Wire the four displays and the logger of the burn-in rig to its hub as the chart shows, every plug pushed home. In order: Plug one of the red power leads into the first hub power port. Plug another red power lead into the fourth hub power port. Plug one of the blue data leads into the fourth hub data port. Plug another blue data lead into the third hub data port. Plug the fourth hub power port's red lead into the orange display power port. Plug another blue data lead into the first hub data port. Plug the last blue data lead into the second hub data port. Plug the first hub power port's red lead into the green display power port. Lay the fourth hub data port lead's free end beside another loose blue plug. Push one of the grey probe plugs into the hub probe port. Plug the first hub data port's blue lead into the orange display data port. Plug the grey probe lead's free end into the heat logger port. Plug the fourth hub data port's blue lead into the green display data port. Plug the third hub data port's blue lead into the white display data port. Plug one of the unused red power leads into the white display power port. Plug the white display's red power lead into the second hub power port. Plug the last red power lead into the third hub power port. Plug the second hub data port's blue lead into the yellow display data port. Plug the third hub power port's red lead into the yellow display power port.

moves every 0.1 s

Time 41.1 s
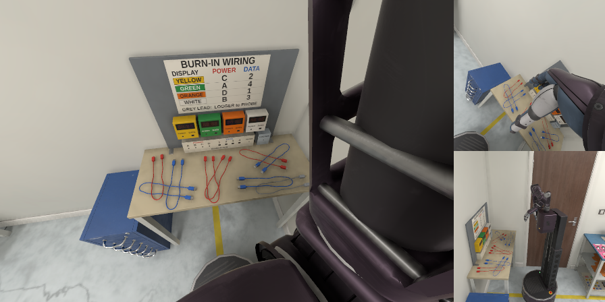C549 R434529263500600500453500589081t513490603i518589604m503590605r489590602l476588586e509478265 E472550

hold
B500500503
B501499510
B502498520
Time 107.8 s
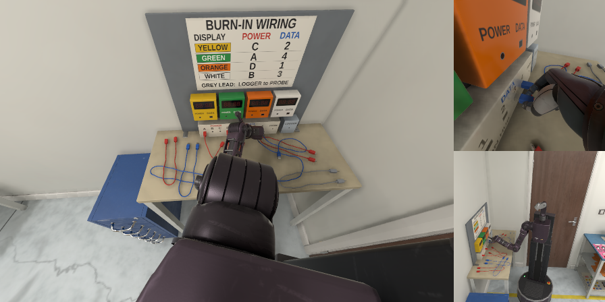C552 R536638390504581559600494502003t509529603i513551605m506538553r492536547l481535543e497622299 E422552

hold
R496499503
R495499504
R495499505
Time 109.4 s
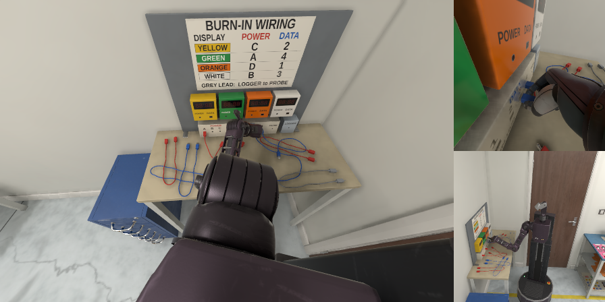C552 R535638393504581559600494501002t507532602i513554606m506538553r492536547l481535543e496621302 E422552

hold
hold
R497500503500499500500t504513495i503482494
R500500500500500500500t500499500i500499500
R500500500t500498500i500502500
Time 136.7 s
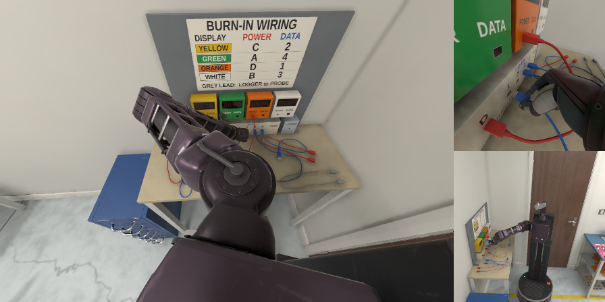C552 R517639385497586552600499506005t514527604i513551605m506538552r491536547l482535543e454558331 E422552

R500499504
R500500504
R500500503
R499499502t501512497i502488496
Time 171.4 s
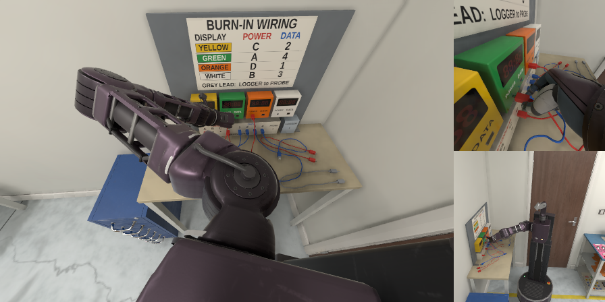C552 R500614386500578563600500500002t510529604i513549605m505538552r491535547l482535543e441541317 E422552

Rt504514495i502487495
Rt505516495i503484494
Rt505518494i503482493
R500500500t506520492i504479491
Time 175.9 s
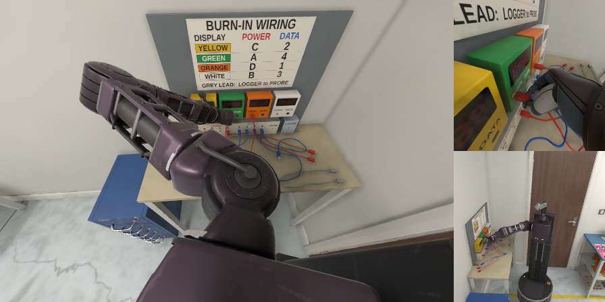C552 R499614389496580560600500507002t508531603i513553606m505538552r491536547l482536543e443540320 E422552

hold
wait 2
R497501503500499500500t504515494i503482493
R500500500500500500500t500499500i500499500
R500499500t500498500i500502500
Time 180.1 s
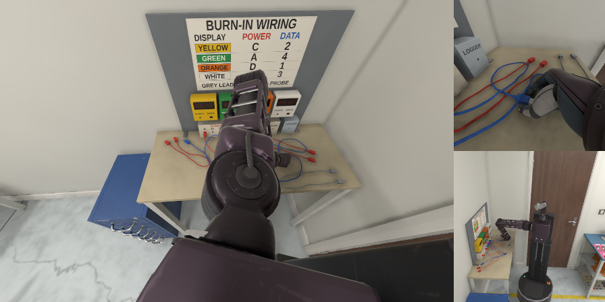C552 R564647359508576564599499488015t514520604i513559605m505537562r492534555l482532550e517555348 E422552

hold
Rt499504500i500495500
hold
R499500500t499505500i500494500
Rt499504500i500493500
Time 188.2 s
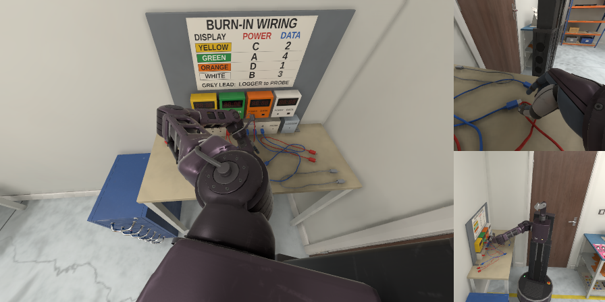C552 R534634349565576499498500400015t513520604i513558606m505536562r492534555l482533550e461572333 E422552

R499499499
hold
hold
R502489498
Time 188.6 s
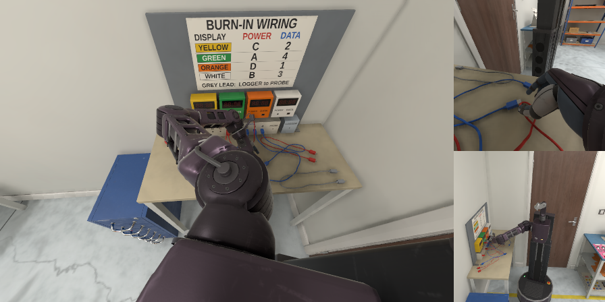C552 R534634349565576498498500400015t513520604i513558606m505536562r492534555l482533550e461572333 E422552

R507480497e499486504
R524483491500499499500e507489508
R541493486500498499500
R550498483500497499500
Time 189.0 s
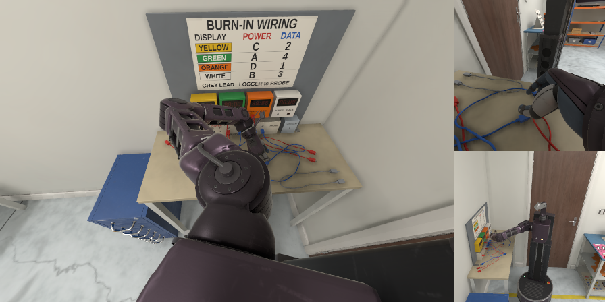C552 R546628345565576500500500400015t513520604i513558606m505536562r492534555l482533550e464568336 E422552

R553499482500497498500
R553499481500497498500
R553499482500497498500
R552499482500497498500
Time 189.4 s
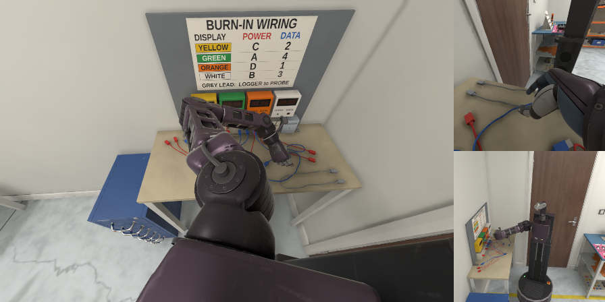C552 R568628338567574502504500400015t513520604i513558606m505536562r492534555l482533550e476571341 E422552

R552500482
R552502482501497498500
R549503484501497498500e539511504
R534501489500499497500e519541488
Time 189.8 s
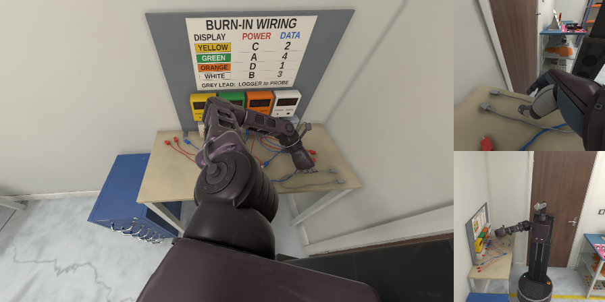C552 R589629331569572505507500400015t513520604i513558606m505536562r492534555l482533550e493573345 E422552

R521505493500499499500e507566471
R513509494e508558470
R513508494501498501500e513535479
R513505494501499500500e514525484
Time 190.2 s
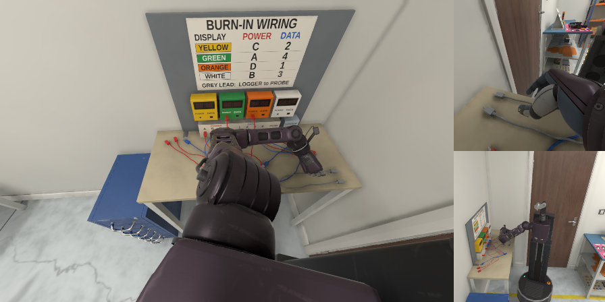C552 R596632329569572506509500400015t513520604i513558606m505536562r492534555l482533550e497595335 E422552

R513505495e514522484
R513505495500499499500e516521483
R521510492500498499500e526527474
R532516489500498499500e540533463
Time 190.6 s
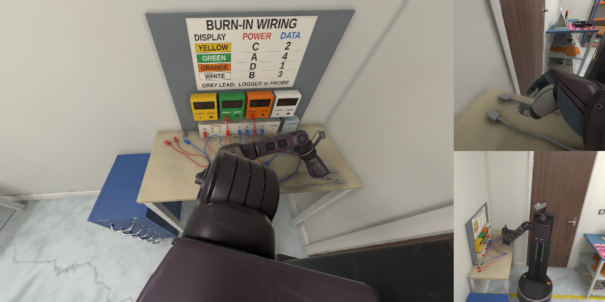C552 R604636326570571507510500401015t513520604i513558606m505536562r492534555l482533550e505605326 E422552

R533516488e541526465
R526512490500499500500e531515475
R513507494e517506487
R503502497
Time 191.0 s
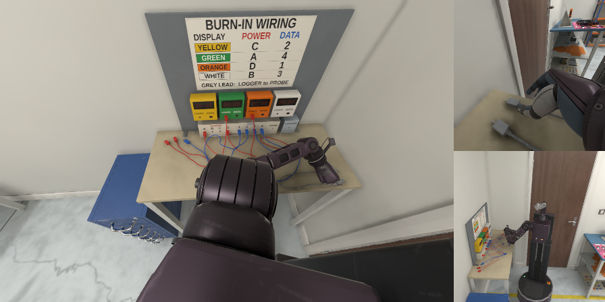C552 R613641323570571507511500401015t513520604i513558606m505536562r492534555l482533550e517612316 E422552

hold
hold
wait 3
R498498500
hold
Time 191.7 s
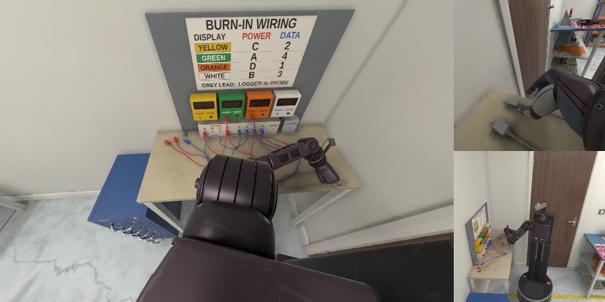C552 R613640323570571508511500401015t513520604i513558606m505536562r492534555l482533550e518612315 E422552

R498499500
hold
hold
R505504500
R511508500e516500493
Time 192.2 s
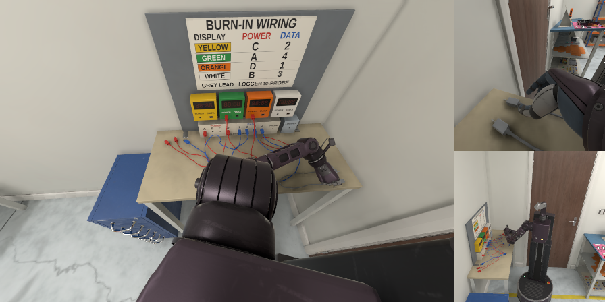C552 R614641324570571508511500401015t513520604i513558606m505536562r492534555l482533550e518612315 E422552

R515510501501500499500e522500490
R514511501e521499491
R510511500e517498494
R504510500e511499496
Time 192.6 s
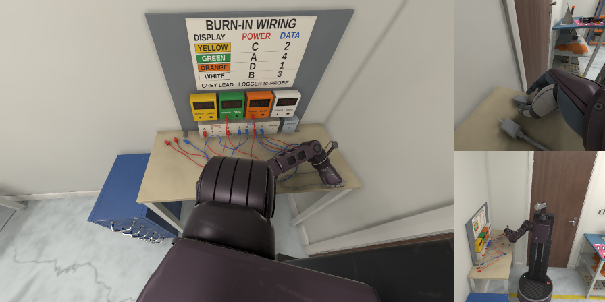C552 R619646324570571508511500401015t513520604i513558606m505536562r492534555l482533550e526612312 E422552

R501505500
R499501499
hold
hold
Rt499505500i499495500
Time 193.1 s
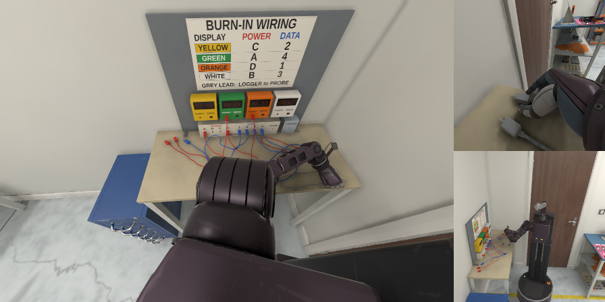C552 R620647324570570508511500401015t513520604i513558605m505536562r492534555l482533550e527612311 E422552

hold
Ri500494500
Rt500504500i501493499
Ri501492499
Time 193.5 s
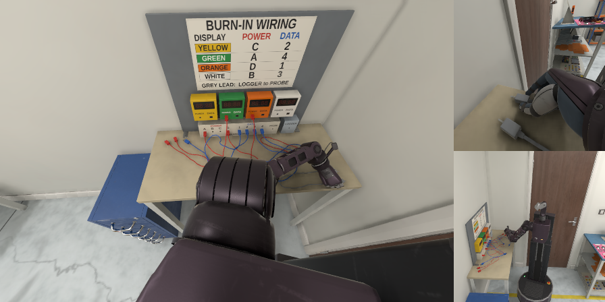C552 R620647324570570508511500401008t513525604i513554606m505536562r492534555l482533550e527612311 E422552

Rt500504500
Rt499502499i500496499
R500500500t500511497i501488496m500500498r500500498l500500498
Rt501519493i503481492m500500497
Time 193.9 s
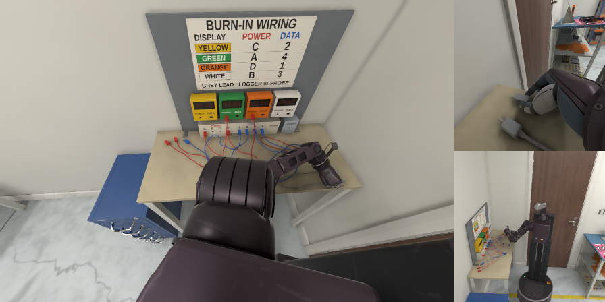C552 R620647325570571508511500401004t513526604i513550605m505536561r492534554l482533549e528612311 E422552

Rt502521492i504479491r500500497
Rt502522491i504479490m500500497l501500498
Rr500500498
R499498499m500500497r500500498l501500498
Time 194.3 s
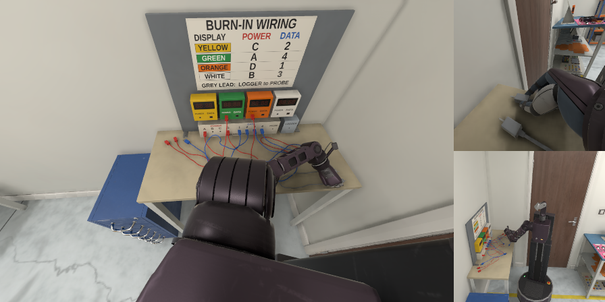C552 R620647324570571508511500401003t514527604i514550605m506537558r492534552l483533547e528612311 E422552

R498490499t500514495i502485494r500500498l500500498
R496480501500499500500t500509498i501490497m500500497r500500498l500500498
R489475509500493500500r500500498l500500498
R481477516500486500500t501510497m500500498r500500498
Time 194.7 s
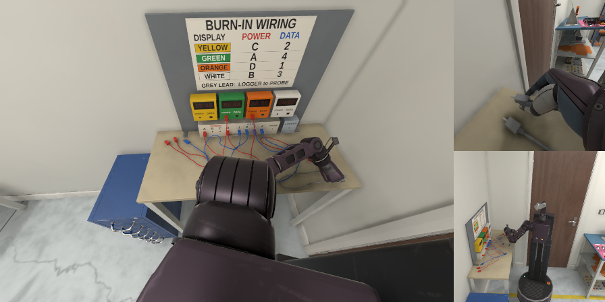C552 R617640327569571513518501402005t513526605i513550605m506537555r492533549l483533545e524612312 E422552

R475480521500482500500t501511496i502489496m500501498l500501499
R473483523500480499500t501514495i502487495r499501499l500501499
R473486523500480499500t502516495i503484494
R473487524500480499500t502518494i503483493l500501499
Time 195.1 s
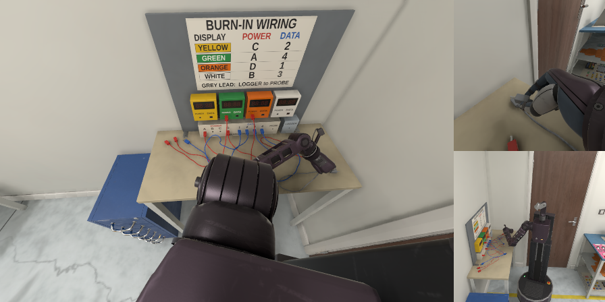C552 R606633338563571532545500411004t513527604i514550605m506538553r491534548l482534544e511616311 E422552

R474488524500480500500t502520493i503481492r500501499
R474489524500480500500t503522491i504479490
R474491524500480500500t502518493i501481492r500501499
R473493524500480500500t506519492i498480490r500501499
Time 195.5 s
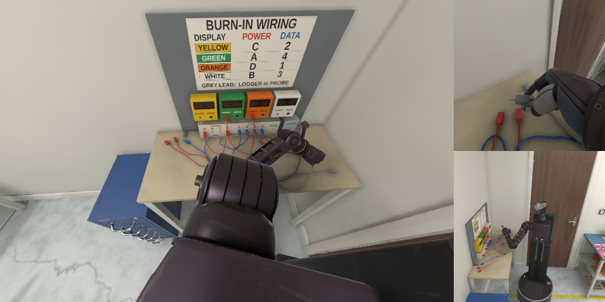C552 R595629349551571548568500427004t510527604i513550605m506538553r492535547l482535543e503618308 E422552

R474495524500480500500t507521492i503479490
R474496525501479499500i504479491r500501500
R475498524501480499500i504480491
R475500524500480500500
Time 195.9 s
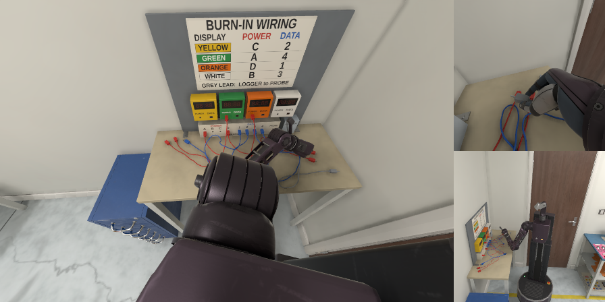C552 R584628360536570561586500450004t514527604i513550605m506538553r492536547l482535543e499621303 E422552

R475500525500480500500
R475499525500479500500
R474501525500479500500
R474503525501480500500
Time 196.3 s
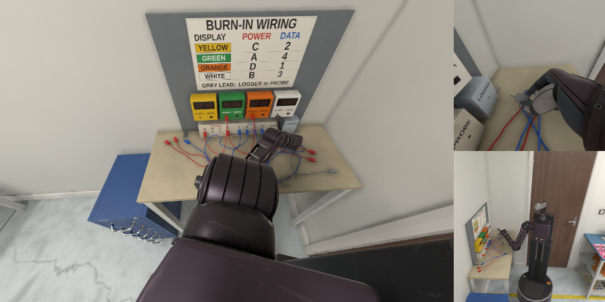C552 R573629371517571569597499477004t515527604i513550605m506538553r492536547l482535543e500623298 E422552

R475508525501480500500
R476512525500480500500t501521492
R479516524500483501500
R484518522500487501500e507500500
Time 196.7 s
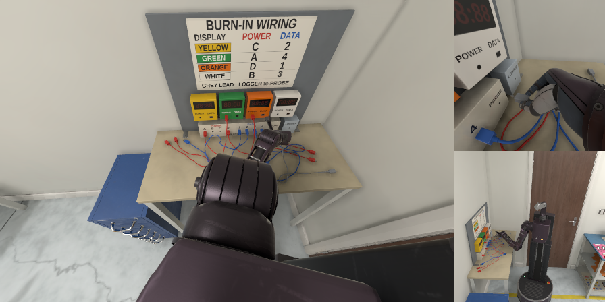C552 R563634382498571571600500503004t514527604i513550605m506538553r492536547l482535543e505624295 E422552

R490517517500493500500
R496514511
R499508505501499500500t501518493i503482492
Rt500512496i502489496
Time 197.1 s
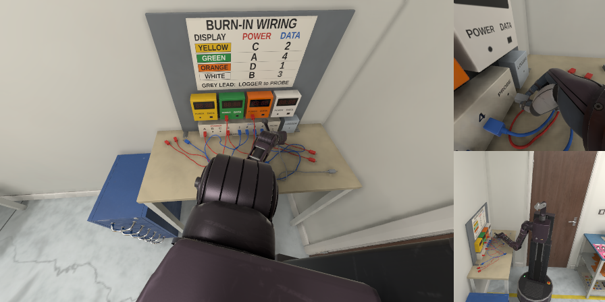C552 R562639386495570571600499507004t514527604i513550605m506538553r492536547l482535543e505623296 E422552

Rt500509497i502491497
hold
R499500499
hold
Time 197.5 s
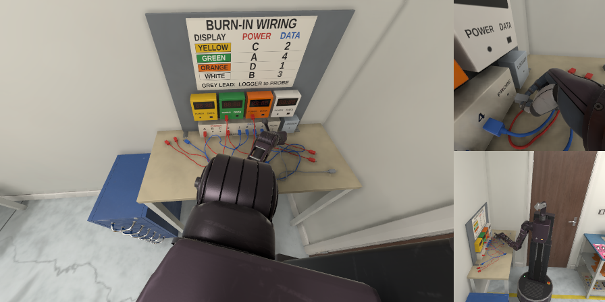C552 R562639386495570571600499507005t513527604i514550605m506538553r492536547l482535543e506624296 E422552

R499499499498501500500
R500498500495503500500
R501498501494504500500
R500499500
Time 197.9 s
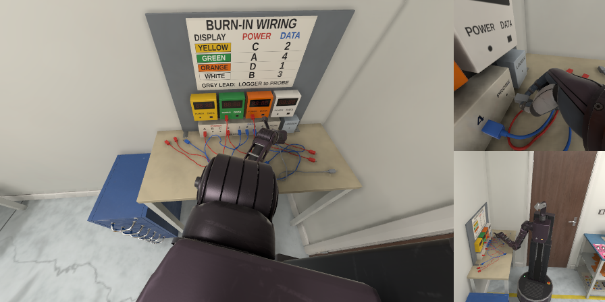C552 R562639386497575566600500504005t513527604i514550605m506538553r492536547l482535543e505623299 E422552

hold
hold
hold
R499499503500502500500
R498498506499503500500
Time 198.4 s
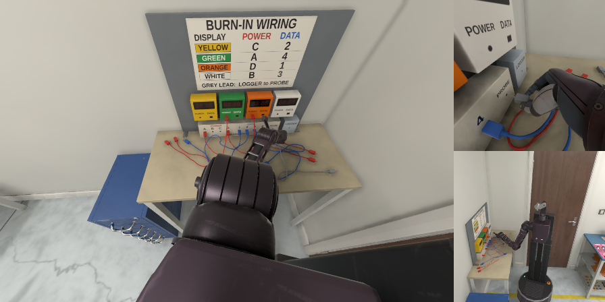C552 R562639387498575566600500502005t513527604i514550605m506538553r492536547l482535543e504622300 E422552

R497498507
R498499506
R499499503
hold
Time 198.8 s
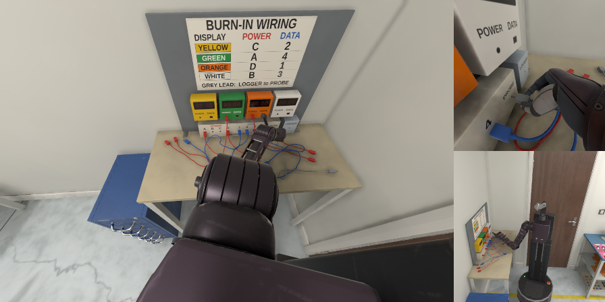C552 R562639389499575566600500501005t513527604i514551605m506538553r492536547l482535543e504621302 E422552

Rt502512497i501487496
Rt503514496i502485495
Rt503519493i503481492
R498500502t505527488i506473486
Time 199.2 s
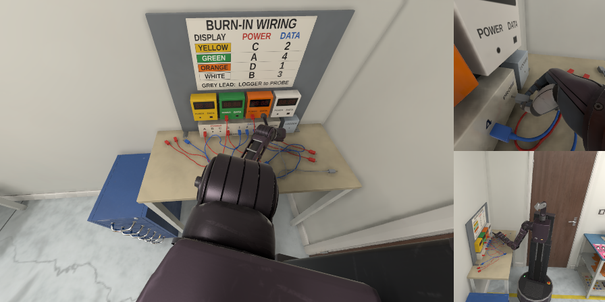C552 R562639389499575566600500501004t513527604i513550606m506538553r492536547l482535543e504621303 E422552

R498500504t505530485i506470483
R497500505
R497499505
R497500505t505529486
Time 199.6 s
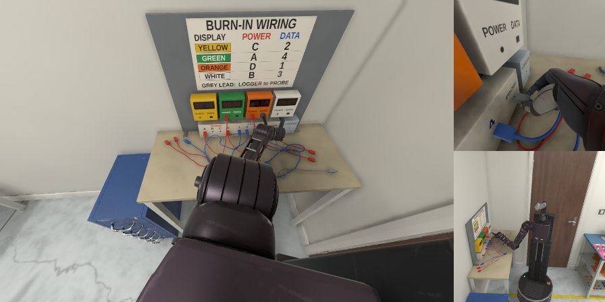C552 R561639390499576566600500501003t513528604i513550605m506538553r492536547l482535543e504621304 E422552

R496499505
R496499506
R496500508
R495500509
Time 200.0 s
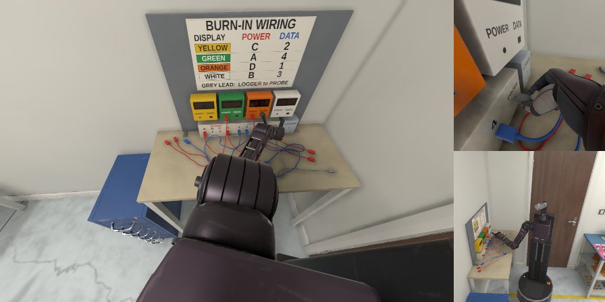C552 R561639392500576565600500500003t512529604i513551605m506538553r492536547l482535543e504620305 E422552

R495500509
R495501509
R494501508
Rt508526487
